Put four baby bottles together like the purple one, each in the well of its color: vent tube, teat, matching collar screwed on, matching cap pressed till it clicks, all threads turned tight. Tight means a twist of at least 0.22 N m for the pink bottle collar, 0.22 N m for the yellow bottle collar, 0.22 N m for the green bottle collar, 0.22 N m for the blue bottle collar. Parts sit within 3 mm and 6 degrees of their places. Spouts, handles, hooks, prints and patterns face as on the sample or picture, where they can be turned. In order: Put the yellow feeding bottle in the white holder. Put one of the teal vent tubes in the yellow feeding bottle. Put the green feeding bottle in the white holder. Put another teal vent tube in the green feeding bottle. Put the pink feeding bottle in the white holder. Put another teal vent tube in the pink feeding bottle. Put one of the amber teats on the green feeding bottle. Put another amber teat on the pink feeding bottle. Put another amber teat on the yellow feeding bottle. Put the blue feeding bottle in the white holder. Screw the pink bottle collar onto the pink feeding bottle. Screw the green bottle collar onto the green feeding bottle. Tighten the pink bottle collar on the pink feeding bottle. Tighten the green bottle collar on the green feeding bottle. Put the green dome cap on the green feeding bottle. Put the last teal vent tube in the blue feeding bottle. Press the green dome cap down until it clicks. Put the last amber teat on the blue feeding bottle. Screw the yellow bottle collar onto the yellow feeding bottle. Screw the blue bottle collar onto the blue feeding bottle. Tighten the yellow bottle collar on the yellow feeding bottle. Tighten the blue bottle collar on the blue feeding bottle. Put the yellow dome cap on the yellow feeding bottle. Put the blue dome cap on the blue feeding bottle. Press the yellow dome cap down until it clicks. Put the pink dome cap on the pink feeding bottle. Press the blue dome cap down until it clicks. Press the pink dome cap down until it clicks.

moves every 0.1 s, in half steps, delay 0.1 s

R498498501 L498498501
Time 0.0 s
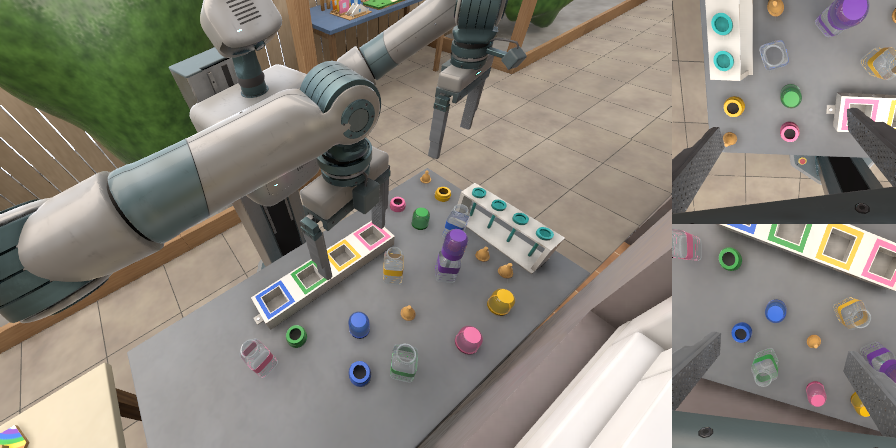C549 R495609329500600500569500572128e418555295 L554611402500600500431500428128e579557483

R498494501 L498494501
R498486501e504488498 L498486501e501488497
R498470501e502474499 L498470501e501472497
R496454502e502458499 L496454502e501458497
R496440502e503448501 L496438502e500448496
R496432502e503444501 L496432502e500442496
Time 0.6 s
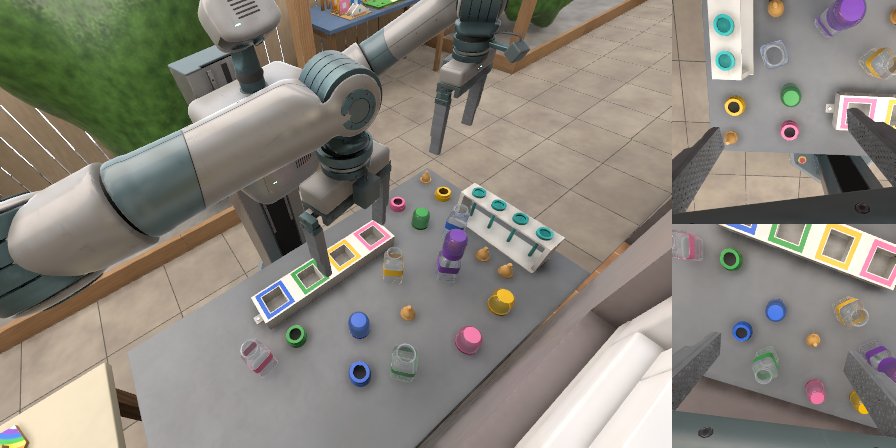C549 R495606329500600500569500572128e418552295 L555607402500600500431500428128e579554483

R498434501e503442501 L498434501e500442496
R498438501e504444500 L498438501e500444496
R498442501e504446500 L498440501e500444496
R498442501e504446498 L498442501e500446496
R496442502e504446498 L498442501e500444496
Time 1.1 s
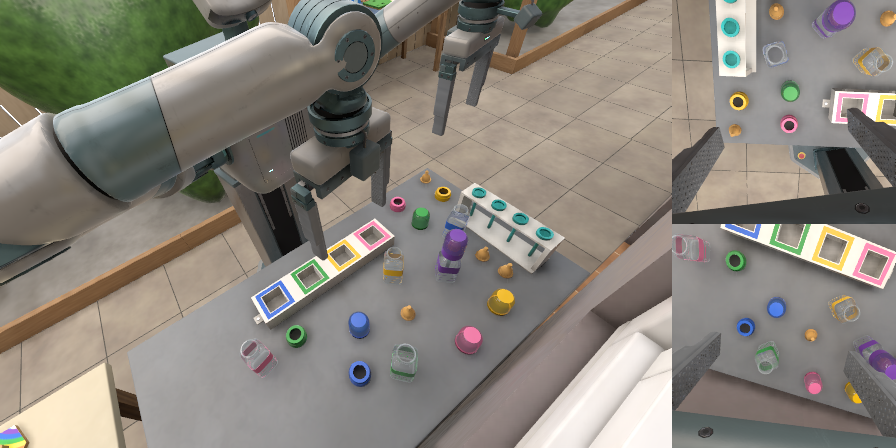C549 R495593329500600500569500572128e418540295 L555595402500600500431500428128e578542483

R496442502e504446498 L496442502e503444496
R496440502e504444498 L496440502e503444496
R498440501e504444498 L496440502e503444496
R498440501e502444499 L498440501e503444496
R498440501e502444499 L498440501e500442496
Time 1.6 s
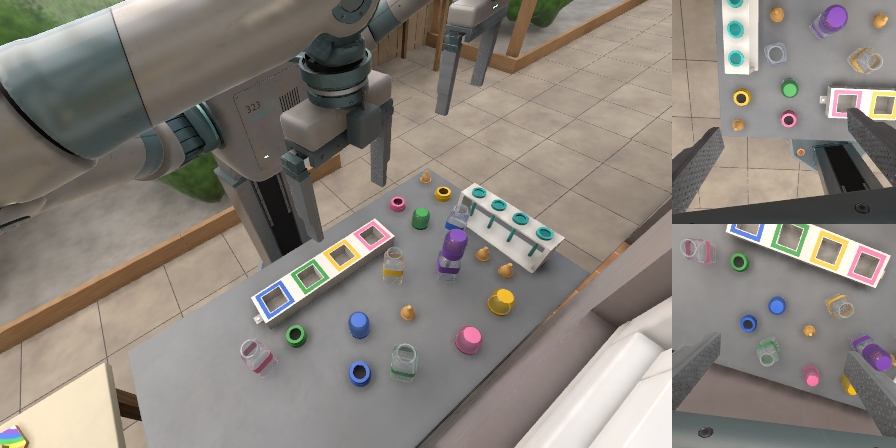C549 R495582329500600500569500572128e418529295 L554583402500600500431500428128e578531483

R498446501e502446499 L498446501e501444497
R496456502e503450496 L498456501e503450496
R496472502 L498472501
L498484501
hold
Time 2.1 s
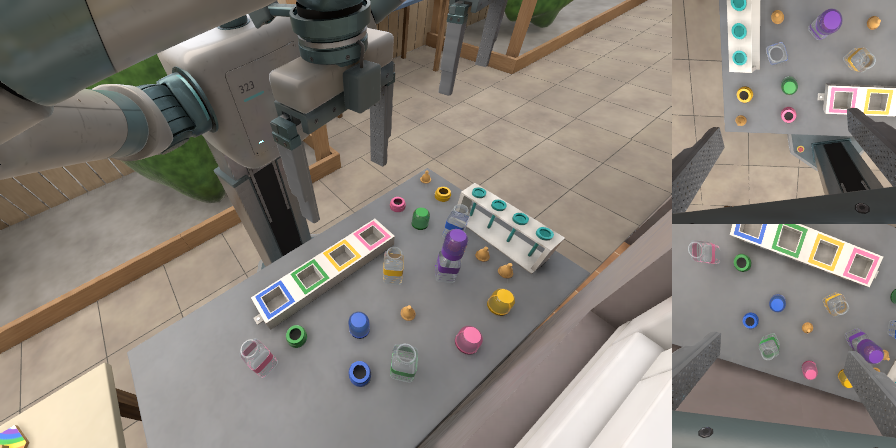C549 R495572329500600500569500572128e418518295 L555574402500600500431500428128e579520483

hold
hold
hold
B499502499
B496510495
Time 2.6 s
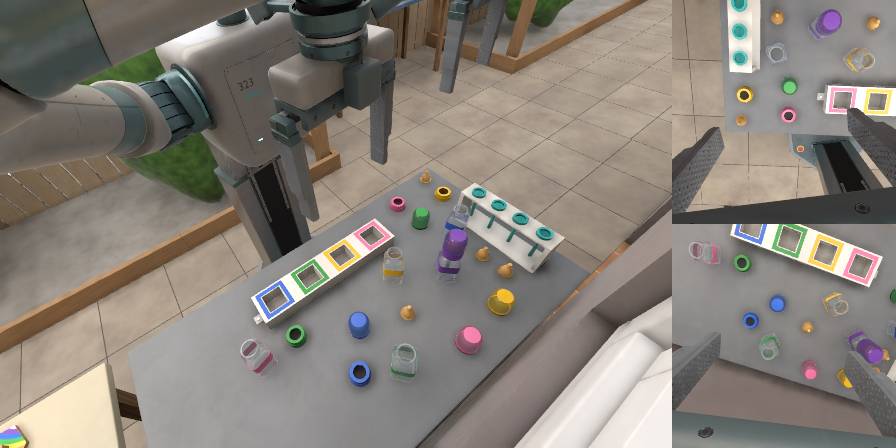C549 R495572329500600500569500572128e418518295 L555573402500600500431500428128e579520483

B492523487
B488537480
B484548475
L505500513 B481554472
B481555471
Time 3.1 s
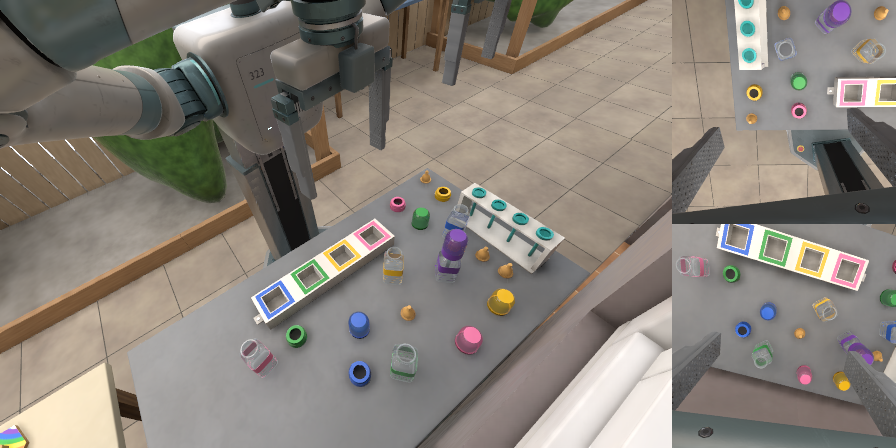C549 R495572341500600500574500567128e417517310 L559573411500600500426500433128e587520489

B483551472
B486542476
B490530483
B495515492
hold
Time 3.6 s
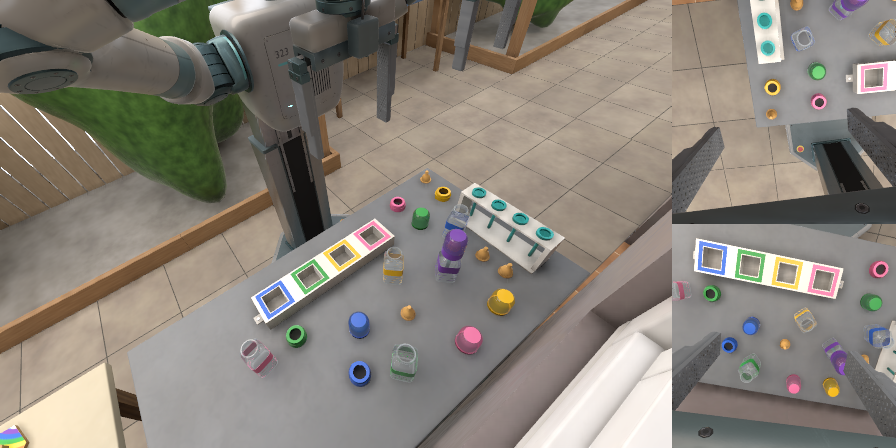C549 R498572358500600500579500561128e416518335 L568573422500600500421500439128e602520496

hold
R497514499502496499500 B500500500
R508532507500492500500
R522566511500482500500
R529596508499474498460e528552476
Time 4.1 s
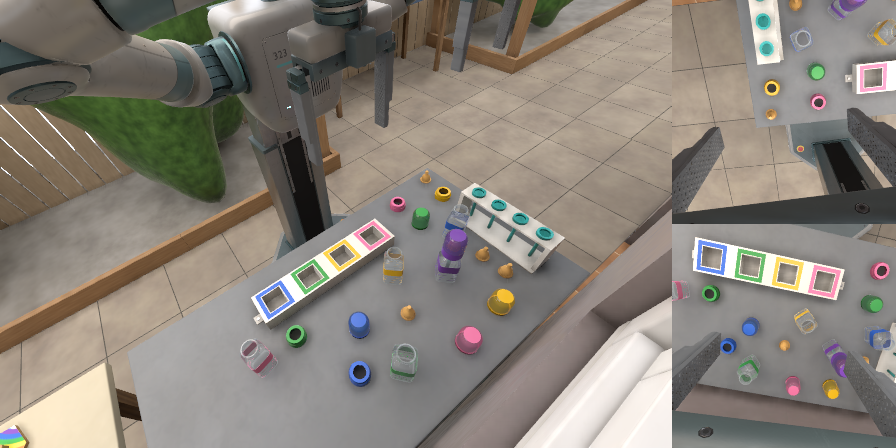C549 R497575357500600500578500563128e417519335 L567573421500600500421500439128e603520497

R530622502500468500460e534564471
R530634500499466498460e539572471
R530640502500466500482e543578471
R531642504499464498500e545580474
R534640505499464498500e547582478
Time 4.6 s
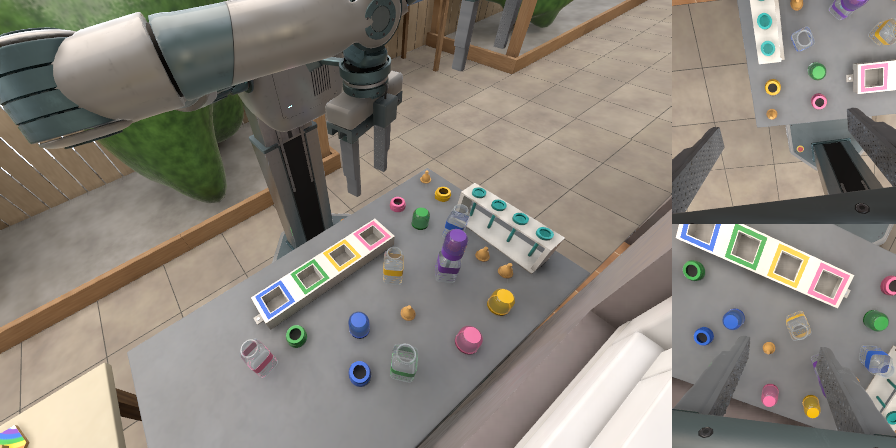C549 R504599358500600500563500578070e423530330 L567573421500600500421500439128e603520497

R534640505499464498500e546584480
R534642505500464500500e547588482
R533642503500464500500e547586487
R532642501499464498500
R533640503499464498500
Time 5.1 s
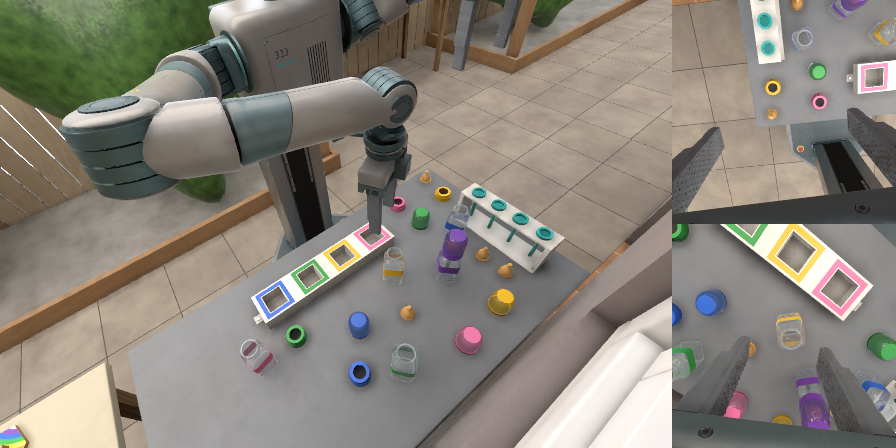C549 R511627359500600500542500591070e433546326 L567573422500600500421500439128e603520497

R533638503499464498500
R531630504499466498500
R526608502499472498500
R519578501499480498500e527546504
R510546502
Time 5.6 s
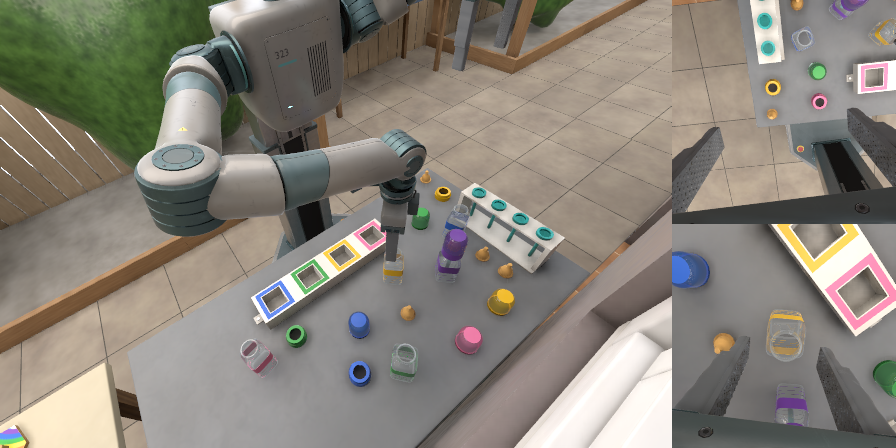C549 R518653359500600500520500598070e442563326 L567573422500600500421500439128e603520497

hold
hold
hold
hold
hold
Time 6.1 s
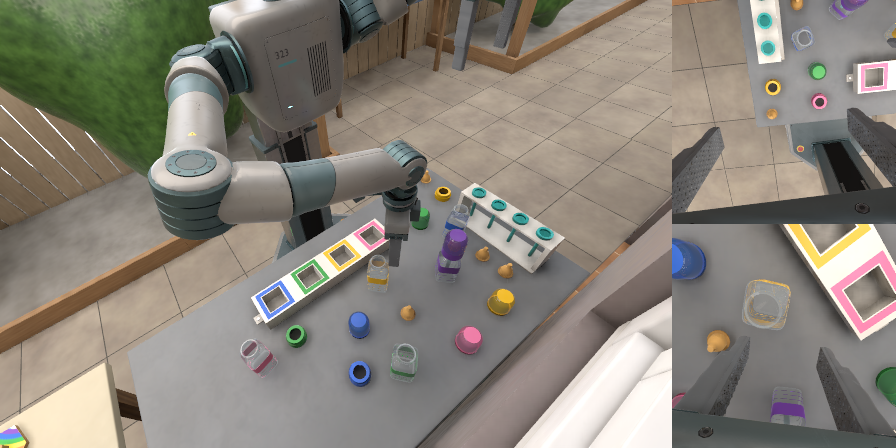C549 R519657359500600500517500599070e444566326 L567573422500600500421500439128e603520497

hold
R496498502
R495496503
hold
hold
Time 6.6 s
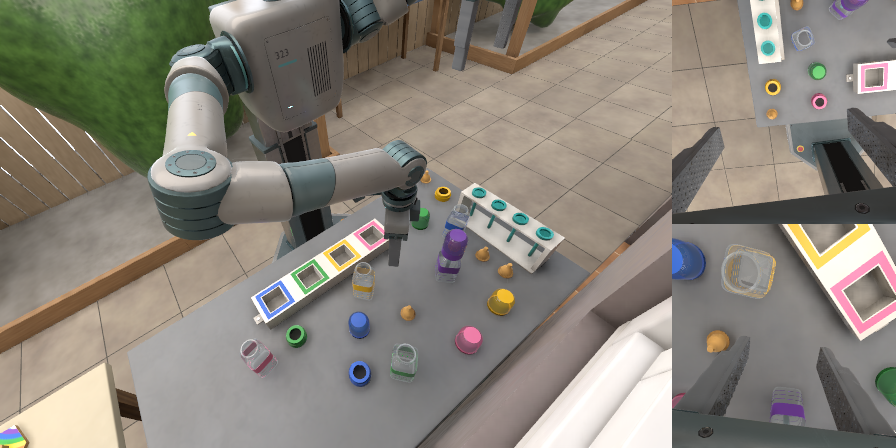C549 R519657359500600500517500599070e444566326 L567573422500600500421500439128e603520497

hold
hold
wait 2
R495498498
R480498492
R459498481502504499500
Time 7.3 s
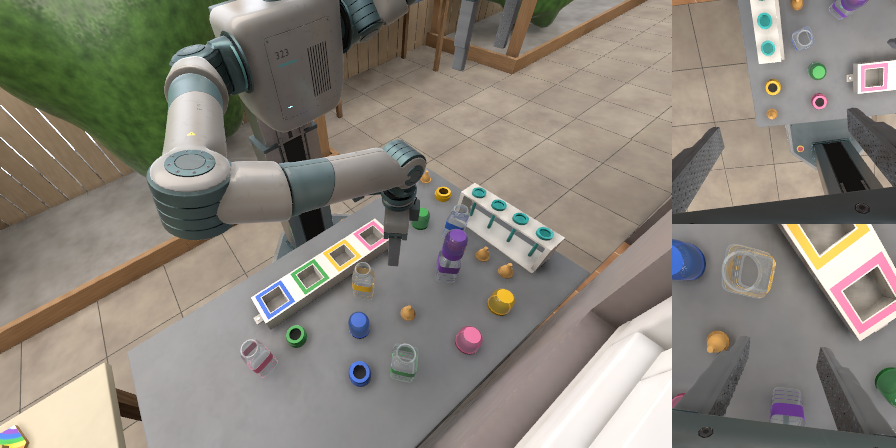C549 R519657359500600500517500599070e443566326 L567573422500600500421500439128e603520497

R425498465502508499500
R398498452500512500500
R395500451500512500500 L496498500
R412502460500510500500
R444500475
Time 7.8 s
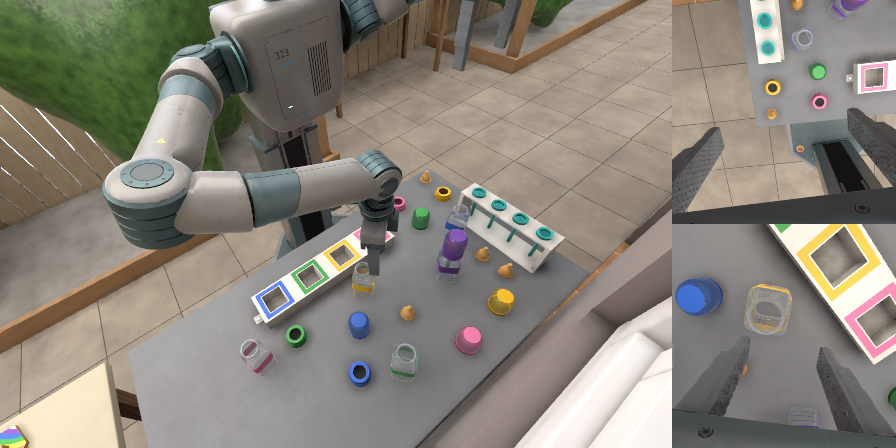C549 R505657352501600500522500598070e428566323 L567573422500600500421500439128e603520497

R471500488501504502500
hold
hold
hold
hold
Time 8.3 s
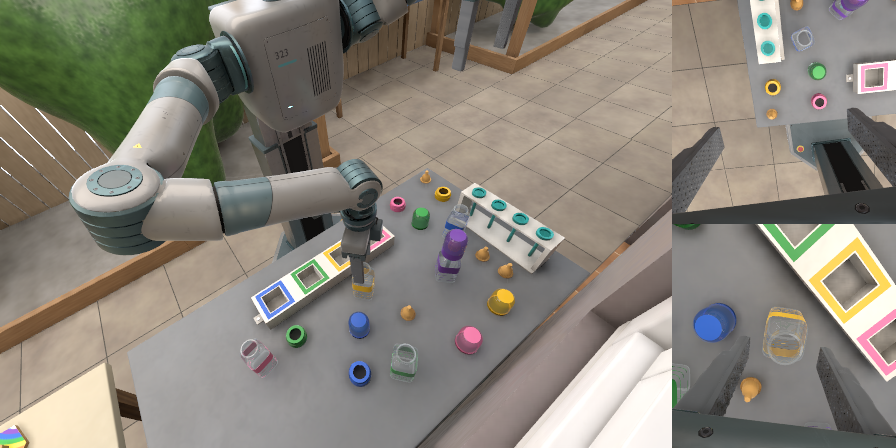C549 R498657349500600501525499597070e421567322 L567573421500600500421500439128e603520497

R499534503 L503512496
R500570504e518538500 L511530487
R500598504498502501500 L525560474
R500598500 L538586460e520544469
R500570500 L547606451e522550464
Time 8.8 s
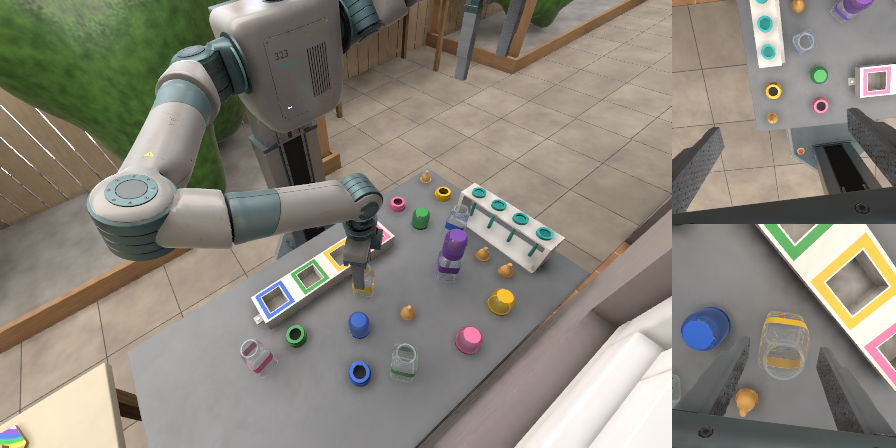C549 R499667349500600501525500597070e423571322 L570579419500600500421500439128e604522496

R498538501499500498478 L551616446499500498460e523554461
L551622446499500498460e521560458
L553622445499500498460e520564456
L553624445499500498460e517566455
L555626445499500498466e514566452
